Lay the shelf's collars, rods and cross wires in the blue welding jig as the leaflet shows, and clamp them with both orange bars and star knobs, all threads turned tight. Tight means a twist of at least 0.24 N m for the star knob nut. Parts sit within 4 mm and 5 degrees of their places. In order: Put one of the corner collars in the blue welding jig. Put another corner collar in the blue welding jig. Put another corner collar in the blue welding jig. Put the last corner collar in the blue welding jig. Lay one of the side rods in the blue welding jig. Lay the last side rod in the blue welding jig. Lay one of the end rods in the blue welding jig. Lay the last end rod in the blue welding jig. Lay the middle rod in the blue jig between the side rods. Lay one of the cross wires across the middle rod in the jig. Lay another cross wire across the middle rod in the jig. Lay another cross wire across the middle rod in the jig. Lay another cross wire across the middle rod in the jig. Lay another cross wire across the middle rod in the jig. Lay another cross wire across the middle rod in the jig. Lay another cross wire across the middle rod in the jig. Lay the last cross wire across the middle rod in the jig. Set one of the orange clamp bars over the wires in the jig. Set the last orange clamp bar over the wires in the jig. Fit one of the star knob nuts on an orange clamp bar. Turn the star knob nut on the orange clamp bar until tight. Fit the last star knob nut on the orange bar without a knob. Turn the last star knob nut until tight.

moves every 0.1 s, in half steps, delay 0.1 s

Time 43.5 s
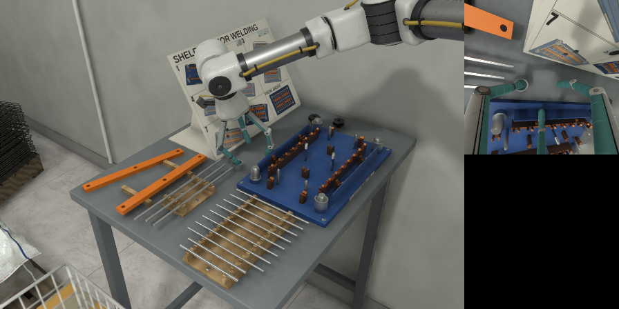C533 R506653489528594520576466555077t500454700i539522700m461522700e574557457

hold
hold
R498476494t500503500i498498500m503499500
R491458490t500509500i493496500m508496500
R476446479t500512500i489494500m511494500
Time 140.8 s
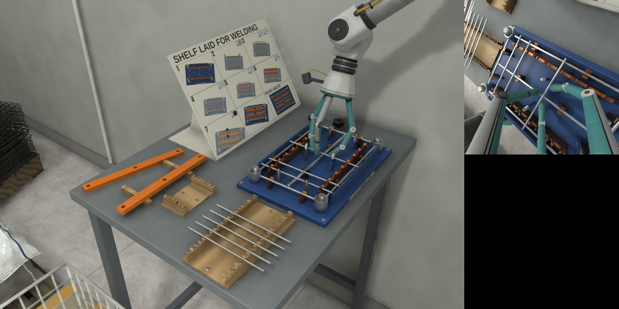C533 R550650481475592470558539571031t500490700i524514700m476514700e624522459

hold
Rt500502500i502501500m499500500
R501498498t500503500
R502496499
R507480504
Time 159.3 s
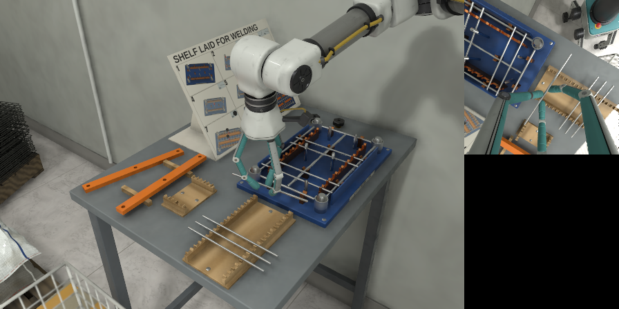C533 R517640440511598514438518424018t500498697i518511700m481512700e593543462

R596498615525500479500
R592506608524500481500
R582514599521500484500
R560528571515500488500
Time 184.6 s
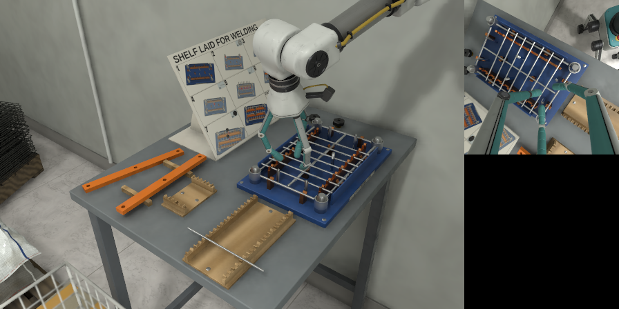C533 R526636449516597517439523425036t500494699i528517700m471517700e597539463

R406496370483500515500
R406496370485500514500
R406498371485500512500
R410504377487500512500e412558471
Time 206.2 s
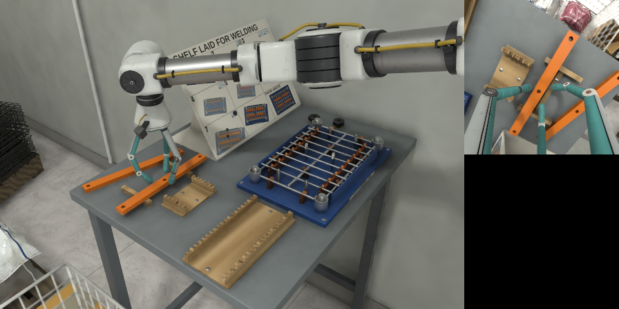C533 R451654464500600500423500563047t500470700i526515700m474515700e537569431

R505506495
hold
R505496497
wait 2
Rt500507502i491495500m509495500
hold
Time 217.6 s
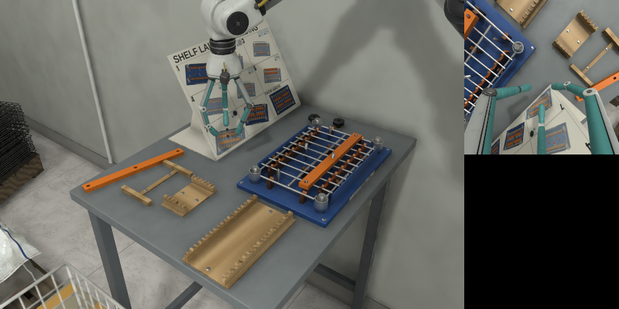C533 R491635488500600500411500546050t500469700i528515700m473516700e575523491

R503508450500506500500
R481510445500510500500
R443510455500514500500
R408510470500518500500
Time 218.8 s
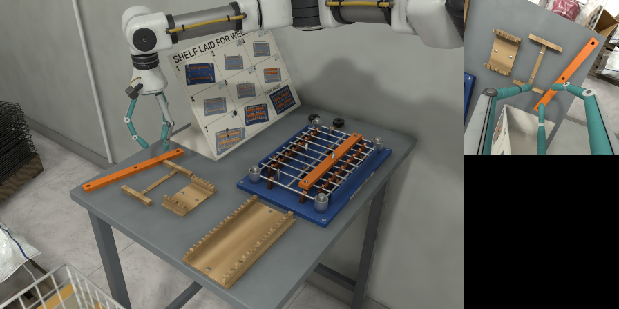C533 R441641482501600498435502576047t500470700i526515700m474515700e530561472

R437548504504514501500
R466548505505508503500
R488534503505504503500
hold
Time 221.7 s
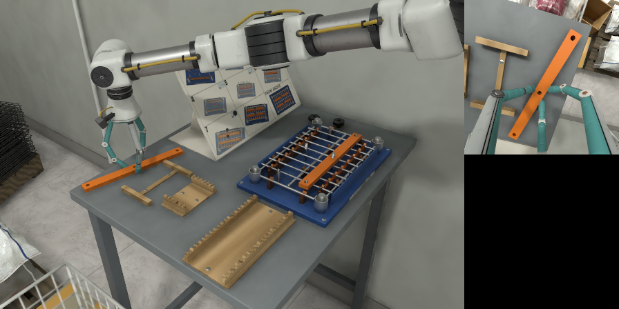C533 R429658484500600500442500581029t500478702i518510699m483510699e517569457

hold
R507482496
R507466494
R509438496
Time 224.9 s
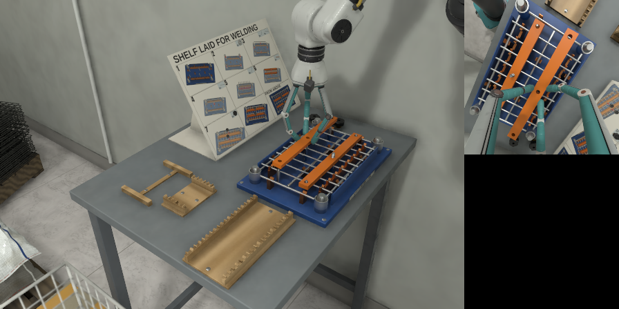C533 R541640484500600499423500564029t500475703i518507699m483507698e602497482

hold
R501496496
hold
R496498499
R493498504
R493502504501502502500
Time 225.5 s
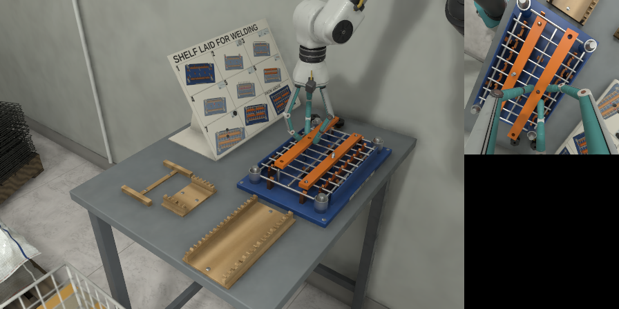C533 R541640484500600500423500564029t500475703i518507699m483507698e602497482

R496504501
R499508498
R501510496500500500500
R501516496
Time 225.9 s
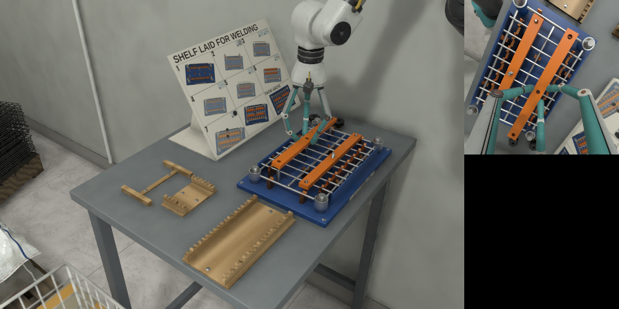C533 R540641485499600500424500564029t500475703i518507699m483507698e601498483

R501520496
R501522498
R501520498
R501516498
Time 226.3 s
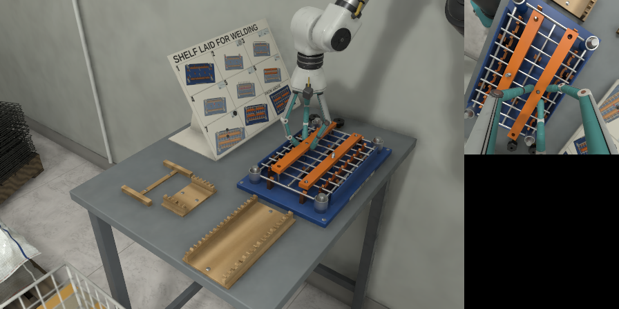C533 R540645485499600499423500564029t500475703i518507699m483507698e599500484

R499512498
hold
hold
hold
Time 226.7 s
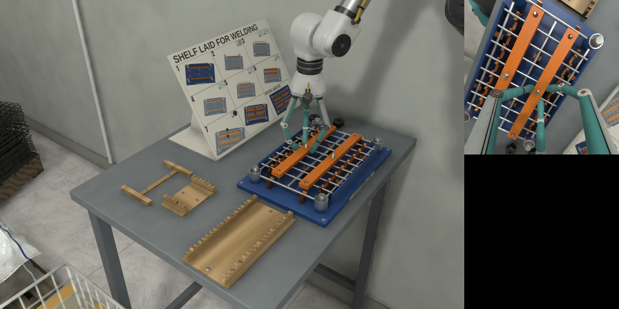C533 R540647485499600499424500564029t500475703i518506699m483507698e598501485

Rt500491499i509505500m491505500
Rt500492498i508505499
Ri508505499m492505499
Rt500491499i507506500m493506500
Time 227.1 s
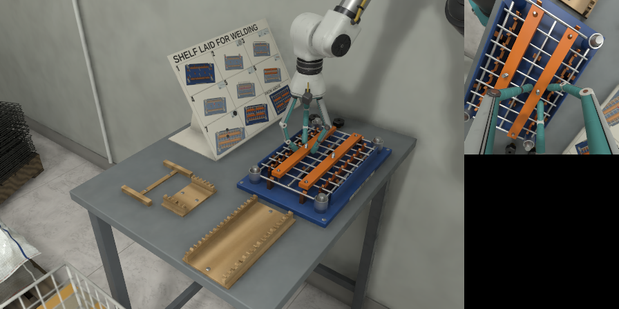C533 R540647485499600500424500564045t500468701i525510698m475511698e598501485

Rt500498499i503504501m497504501
R501500498t500502499i500503501m499502501
Rt500505499i498501501m501500501
Rt500503500
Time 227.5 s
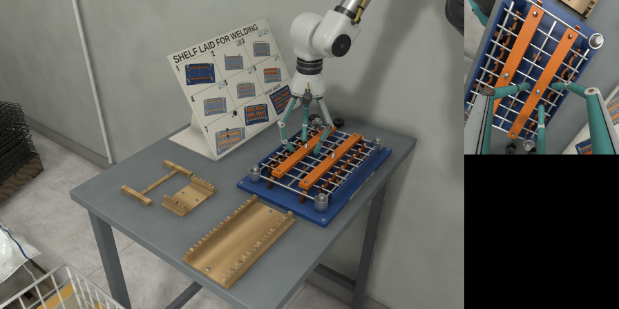C533 R540647485499600500423500564052t500466700i528515699m472515699e598502485

Rt500502500
Rm501501500
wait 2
R502484499500496500500t500502499i498500500m501499500
R504470507500488500500t500508498i492496498m508495498
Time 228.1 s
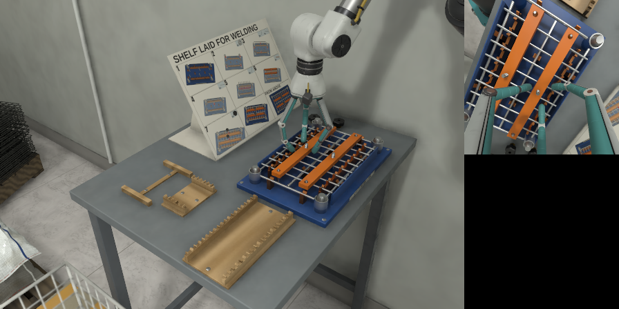C533 R540647485499600499423500564049t500469700i527515699m473516699e598501485

R511464534500468500500t500502500i498499500m501499500
R520468561500448500500t500505499i494496499m506497499e516484490
R526478584500426500500t500497501i503502501m497502501e517496495
R529486594500410500500m498501501e521510503
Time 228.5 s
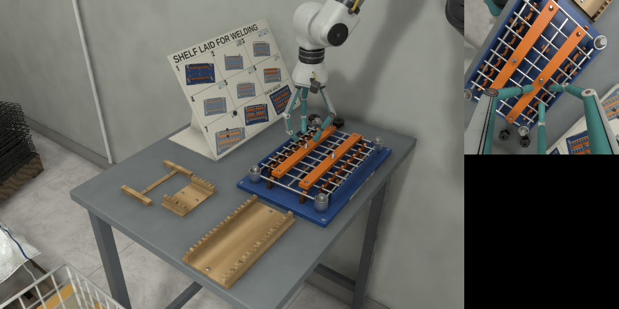C533 R543642494499600499409500542038t500474699i521512699m478513698e601497482

R528492592500400500500i504502501e519520508
R527496588502398499500e520530511
R526498582502398499500
R525498580502398499500
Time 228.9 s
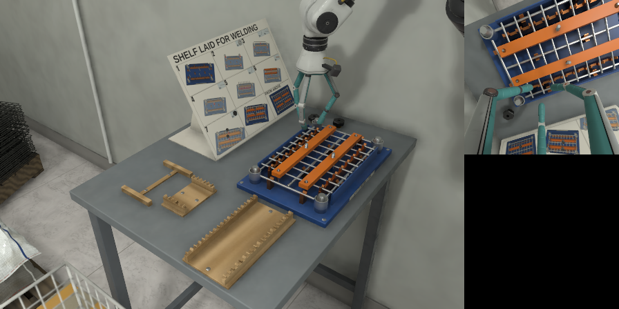C533 R547641510500600499401499485045t500471700i525514699m475514699e605500483

R525498580502398499500
R523498581502398499500
R524500583502398499500
R526504584502398499500
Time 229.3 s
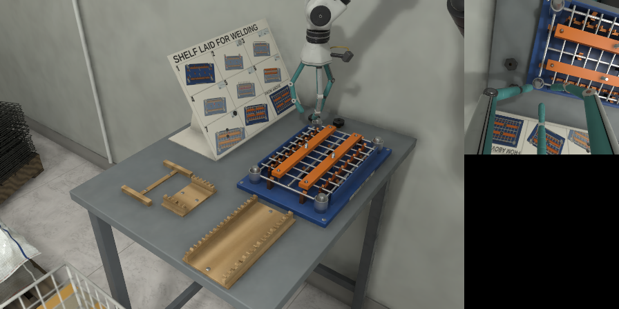C533 R552642524500600499427499431045t500471700i525514699m475514699e609506485

R527516586502402499500
R526528582502410499500
R518540561500430500500
R510542537502450499500
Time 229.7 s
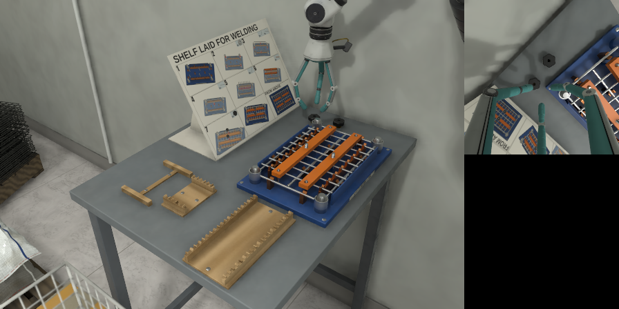C533 R556646538500600499472499404045t500471700i525514699m475514699e610516488

R504530515502472499500
hold
hold
hold
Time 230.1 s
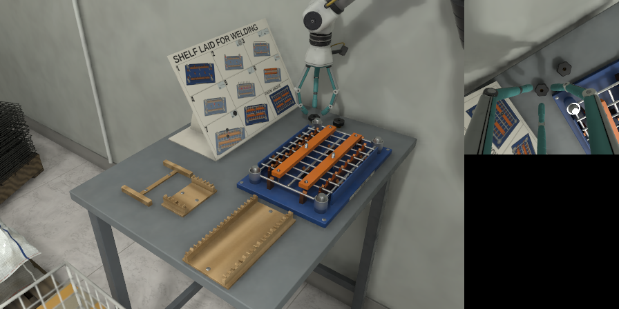C533 R557650541500600499484500401045t500471700i525514699m475514699e609519489

hold
R501508496501492502500
R501518496501486502500
R501526496502486501500
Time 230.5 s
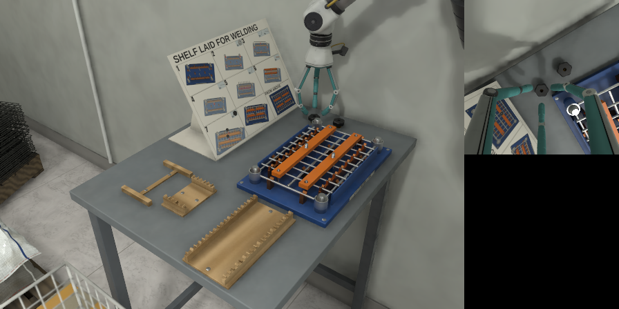C533 R557652540500600500488500401045t500471700i525514699m475514699e609519489

R499526498502492499500
R499522496
R499516496
hold
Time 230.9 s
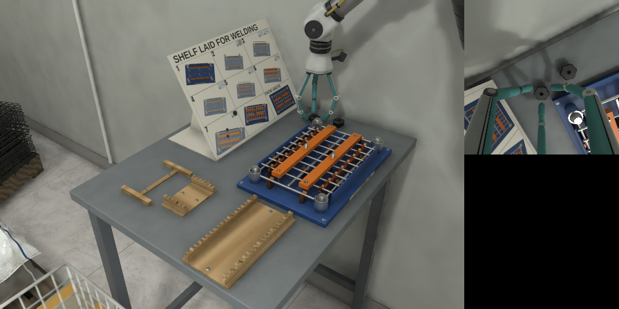C533 R557656540500600500491500400045t500471700i525514699m475514699e607521490

hold
hold
Rt500504501i495497501m504498501
Rt500503501i497498501m503498501
Rt500503501i497498501m503498501
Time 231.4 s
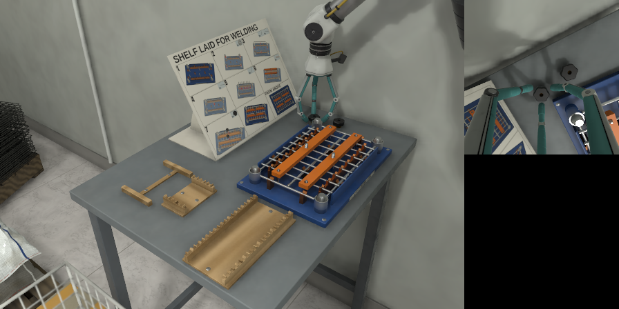C533 R557657540500600500491500400039t500474700i522512700m478513700e607522490

Rt500504501i496498501m504498501
Rt500504501m504498501
Rt500505500i495497500m505497500
Rt500506500i494497500m506497500
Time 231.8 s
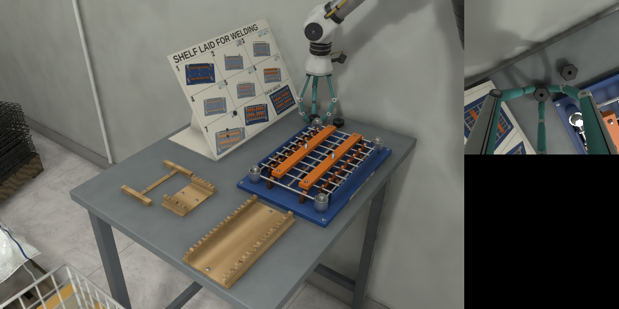C533 R557657540500600500491500400032t500477702i519511702m481511702e607522490

Rt500507499i494497499m506496499
hold
hold
Ri494496499
Rt500505499
R499500496
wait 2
R499482496
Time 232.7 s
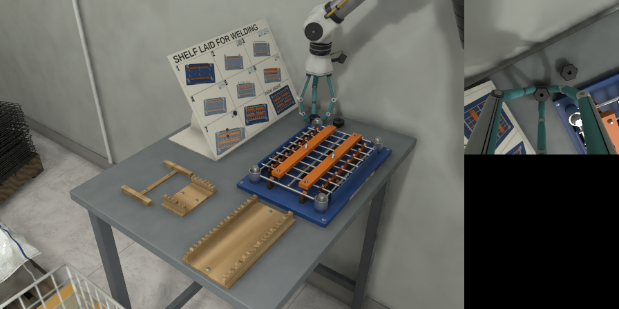C533 R557657540500600500491500400031t500478702i519511702m481511702e607522490

R499460496500498500500
R498436492500490500500
R497424482500476500500
R492426461500460500500
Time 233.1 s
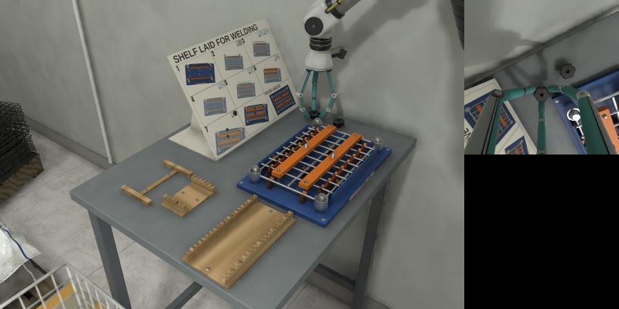C533 R556650540500600500494500400032t500478702i519511703m481511702e611518488

R484436440500444500500e535480485
R479452419500426500500
R475466403500412500500
R475480397500404500500
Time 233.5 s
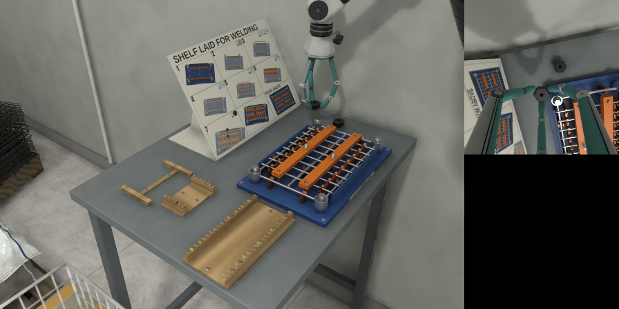C533 R554640530499600501529501404032t500478702i519511703m481511702e617512485

R475490397498402499500
R474496399498400499500
R474498401498400501500e499504502
R473498397500400500500e497504503
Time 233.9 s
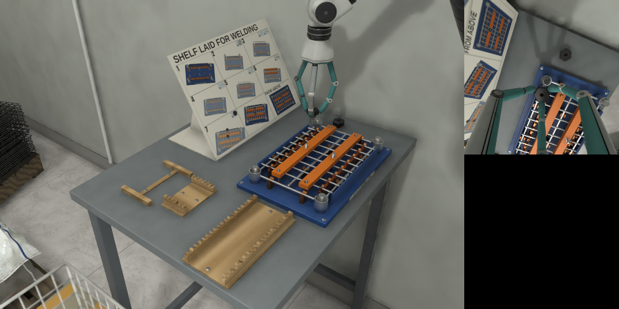C533 R549638513500600500577500436032t500478702i519511703m481511702e619510483

R473498396500402500500e493502504
R471498388500406500500e483502506
R471498388498414501500e479502508
R477498403498434501500e477502508
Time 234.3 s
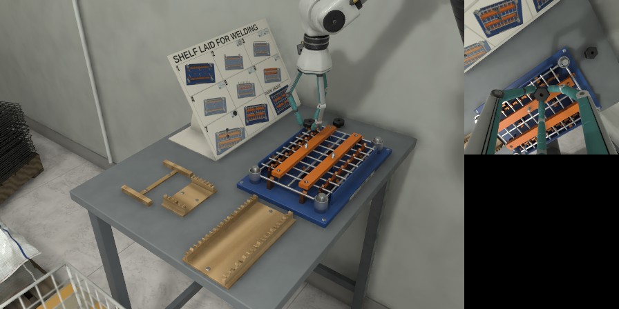C533 R544638495500600501599500489032t500478702i519511703m481511702e617510484

R482498424498454501500e479504508
R488498455498476501500
hold
hold
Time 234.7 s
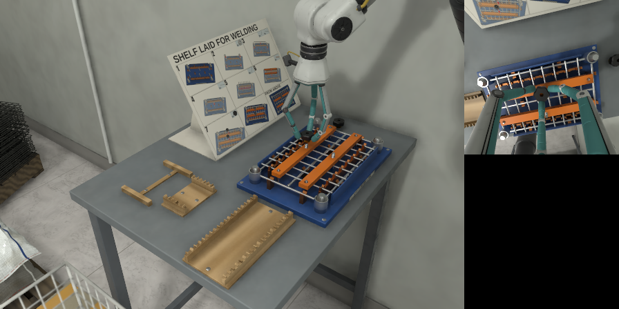C533 R541638483500600500599500516032t500478702i519511703m481511702e615510484

hold
hold
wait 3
R501498498502500499500
hold
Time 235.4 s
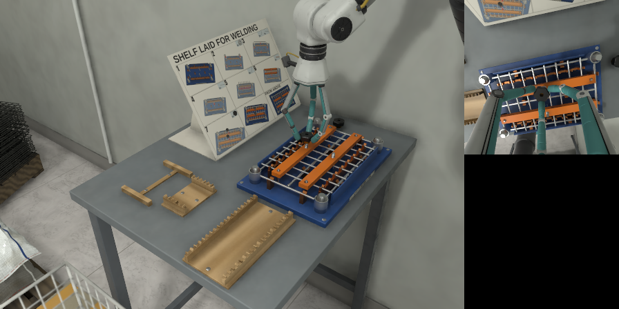C533 R541638483500600499599500516032t500478702i519511703m481511702e615510484

R501498498
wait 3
R501500498
R501504498
R501506498
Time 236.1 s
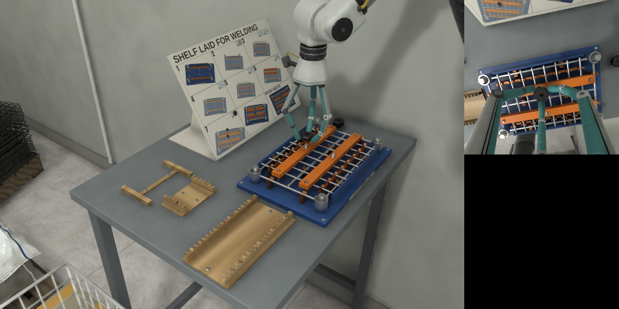C533 R541639483500600500599500516032t500478702i519511703m481511702e615510484

R499510498
R499510498
R499510498
R501508498
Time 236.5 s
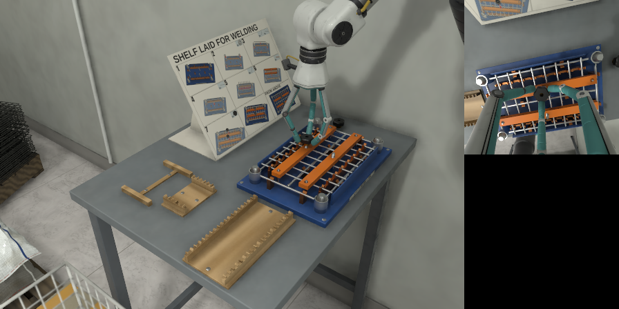C533 R541641483500600500599500516032t500478702i519511703m481511702e614510485

R501506498
hold
hold
hold
R499500498500526500500
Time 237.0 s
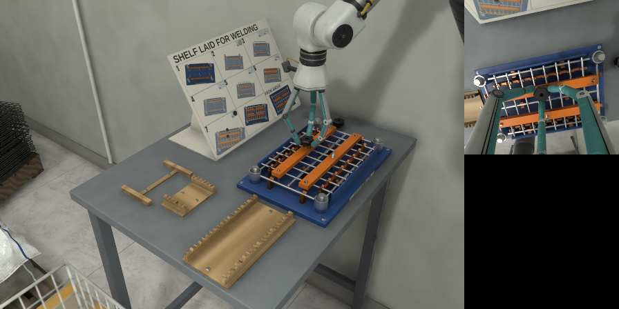C533 R541642483500600500599500516032t500478702i519511703m481511702e613511485

R499498498500558500500e507514504
R499498498500596500500
R499498498500622500500e514524505
R502500499500638500500
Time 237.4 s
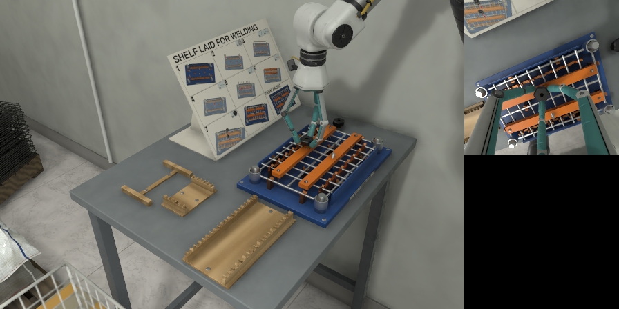C533 R541642483500600500598500480031t500478702i519511703m481512702e615512485

R501500498500644500500e511524503
R501500498500646500500e511526503
R499500498500646500500
R499500498500646500500e514528505
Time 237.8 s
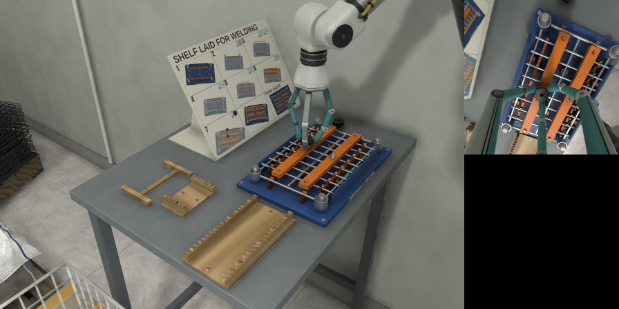C533 R541642483500600500550500413031t500478702i519510703m481512702e618516486

R499498498500646500500
R499498498500646500500e511528503
R499500498500646500500
R499500498500646500500e513530503
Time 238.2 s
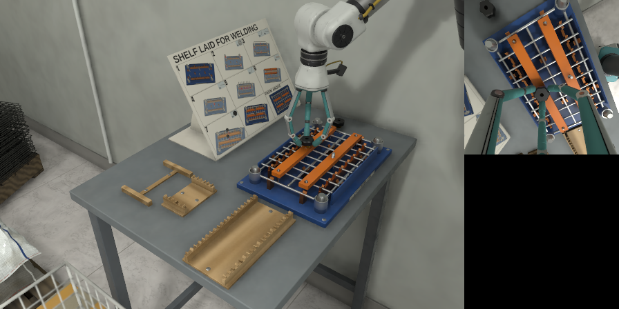C533 R541642483499600500467500406031t500479702i520510703m481512702e620520486

R501500498500646500500
R499500498500646500500e511530503
R499498498500646500500
R499498498498646501500e513530501
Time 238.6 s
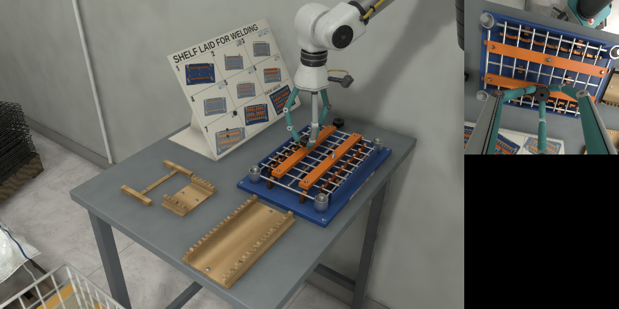C533 R541642483500600500407500464031t500479702i520510703m482512702e623524486

R499500498498646501500
R499500498500646500500e511534501
R499500498500646500500
R499500498500646500500e508534500
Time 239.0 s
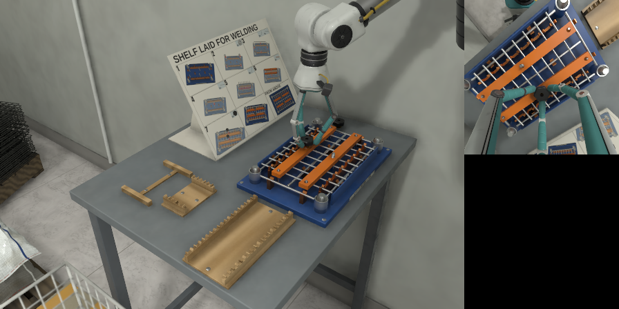C533 R542642483500600500412500548031t500479702i520510703m482512702e625529486

R499498498500646500500
R499498498500646500500e510534499
R499498498500646500500
R499500498500646500500e510534499
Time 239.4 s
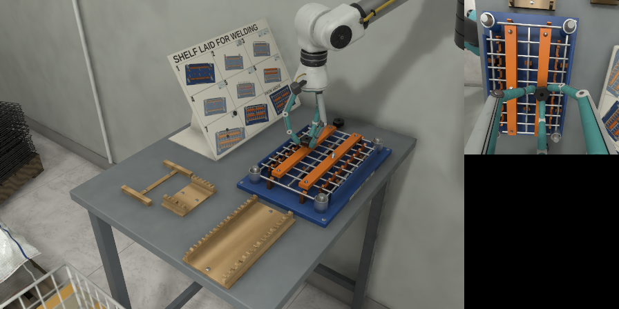C533 R541642483500600500479500598031t500478702i520510703m482512702e627533485

R499500498500646500500e504536499
R499500498500646500500
R499498498500638500500e508532498
R499498498500598500500
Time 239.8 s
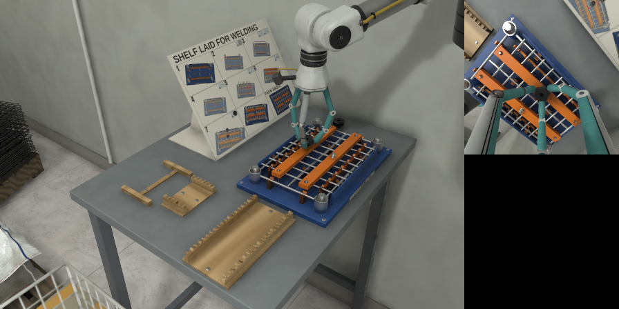C533 R541642483500600500560500580031t500478702i520510703m482512702e629538485

hold
R499500498500516500500
hold
hold
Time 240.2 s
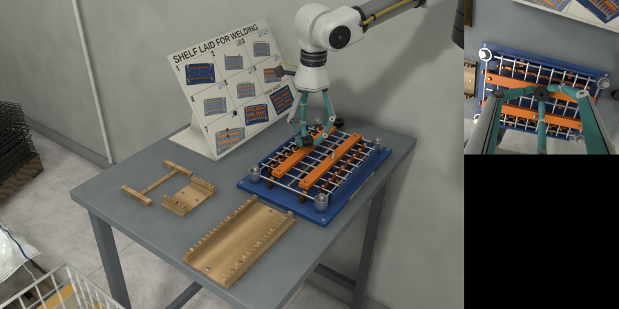C533 R541642483500600500583500556031t500478702i520510703m481512702e629540484

R499498498500496500500t500504499i495498499m504497499
R499498498500490500500t500501500i498499500m501499500
R499500498500482500500t500499500i501500500m499500500
R499500498500470500500t500499500i501501500m499501500
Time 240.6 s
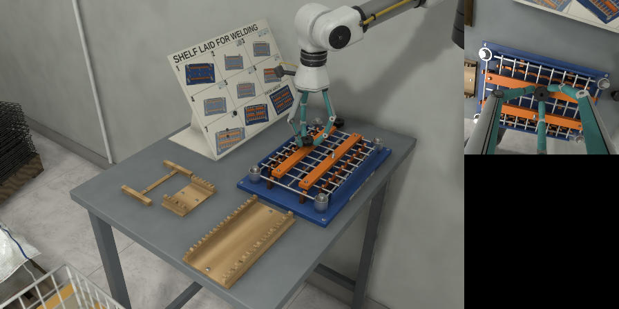C533 R541642483500600500581500559032t500478702i520510703m481512702e629539485

R499500498500448500500t500498500i502501500m499501500e495492503
R499498498500424500500t500498500i502501500m498502500
R501498498500398500500t500496499i504503499m496502499e493482504
R501498498502380499500t500495498i504503498m495502498e485480504
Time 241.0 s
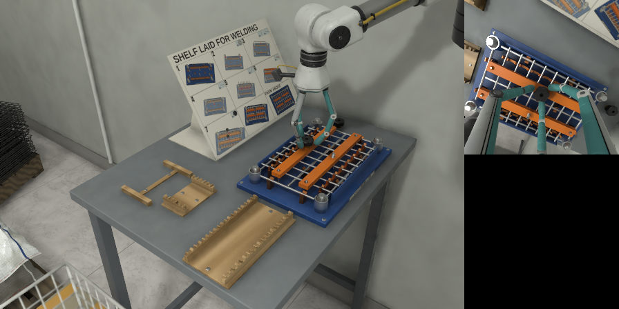C533 R541642483500600500557501582037t500475702i522511703m479513702e628537485

R499498498502368499500t500498498i502502498m498501498
R499496498500362500500i499501498m500500498e483478505
R499496496500360500500t500502499i498500499m502499499
R499496496500360500500e485480504
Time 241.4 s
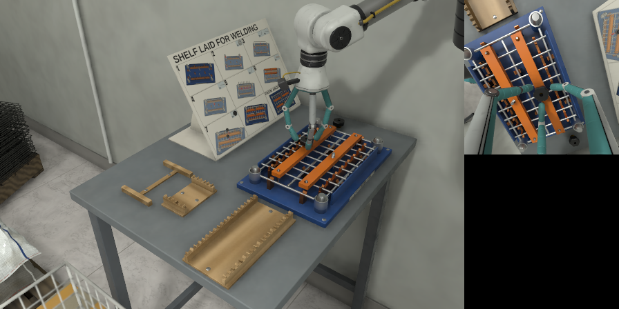C533 R542642483500600500484500599043t500472700i524514700m476514700e627532485

R499498498500360500500
R499498498500360500500e486478504
R499498498500360500500
R499498498500360500500e486480504
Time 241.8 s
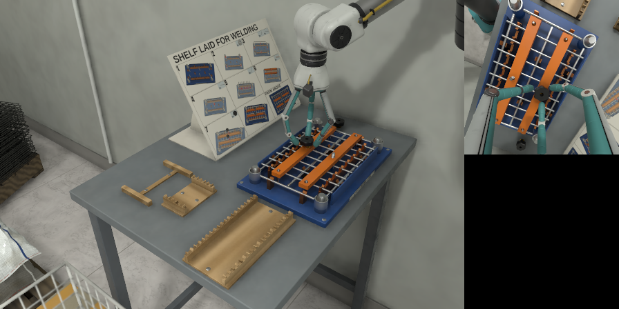C533 R541642483500600500416500555041t500473699i523514700m477514700e624528486

R499498498500362500500
R499498498500362500500e488482503
R501498498500362500500
R501498496500360500500e484480502
